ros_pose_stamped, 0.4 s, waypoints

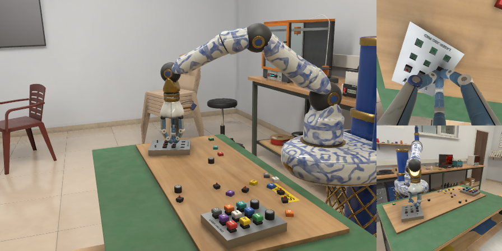R 590 -177 69, 1 -1 -100, 33 94 -1, 1, tips 0 -6 148, 8 5 148, -8 5 148. Base. Camera 892 1092 462, -27 -93 -25, -96 28 -4
pose: {position: {x: 0.5896, y: -0.1772, z: 0.0687}, orientation: {x: 0.168, y: 0.986, z: -0.005, w: 0.004}}
gripper: {position: 0.0009}
thumb: {thumb_x: 0.0000, thumb_y: -0.0062, thumb_z: 0.1476}
index: {index_x: 0.0084, index_y: 0.0051, index_z: 0.1475}
middle: {middle_x: -0.0080, middle_y: 0.0050, middle_z: 0.1479}
base: {forward: 0.0000, left: 0.0000, turn_left: 0.000}

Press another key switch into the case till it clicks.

pose: {position: {x: 0.5897, y: -0.1772, z: 0.0523}, orientation: {x: 0.168, y: 0.986, z: -0.005, w: 0.004}}
gripper: {position: 0.0000}
thumb: {thumb_x: 0.0000, thumb_y: -0.0003, thumb_z: 0.1447}
index: {index_x: 0.0021, index_y: 0.0009, index_z: 0.1445}
middle: {middle_x: -0.0014, middle_y: 0.0006, middle_z: 0.1441}
